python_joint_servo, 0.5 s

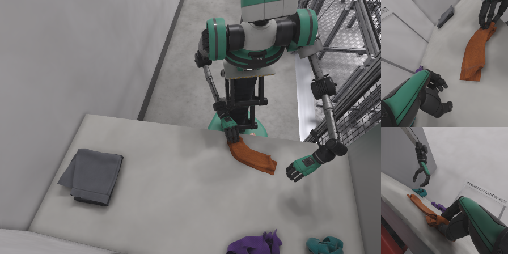R joints -33 8 -10 117 -8 9 9, 397 -119 871, 77 20 -61, 59 15 79, 3, tips 16 33 124, 22 52 126, 5 51 127, -13 47 122, -28 49 109. L joints 56 19 -34 58 71 -74 -64, 618 114 930, 12 -3 -99, -23 97 -6, 34, tips 15 -22 124, 21 -71 125, 4 -71 125, -13 -72 122, -28 -74 109. Torso joints 321. Base. Camera 908 -317 1950, -49 -4 -87, 5 100 -8
right.servo_j([-0.574, 0.145, -0.176, 2.044, -0.146, 0.160, 0.161])
right.gripper.move(0.003)
right.move_thumb(0.016, 0.033, 0.124)
right.move_index(0.022, 0.052, 0.126)
right.move_middle(0.005, 0.051, 0.127)
right.move_ring(-0.013, 0.047, 0.122)
right.move_little(-0.028, 0.049, 0.109)
left.servo_j([0.974, 0.328, -0.599, 1.004, 1.234, -1.290, -1.124])
left.gripper.move(0.034)
left.move_thumb(0.015, -0.022, 0.124)
left.move_index(0.021, -0.071, 0.125)
left.move_middle(0.004, -0.071, 0.125)
left.move_ring(-0.013, -0.072, 0.122)
left.move_little(-0.028, -0.074, 0.109)
torso.move(0.321)
base.move(0.000, 0.000, 0.000)

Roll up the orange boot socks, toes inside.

right.gripper.move(0.043)
right.move_thumb(0.015, 0.017, 0.124)
right.move_index(0.021, 0.075, 0.125)
right.move_middle(0.004, 0.074, 0.125)
right.move_ring(-0.013, 0.073, 0.122)
right.move_little(-0.028, 0.074, 0.109)
left.move_index(0.021, -0.072, 0.125)
left.move_middle(0.004, -0.072, 0.125)
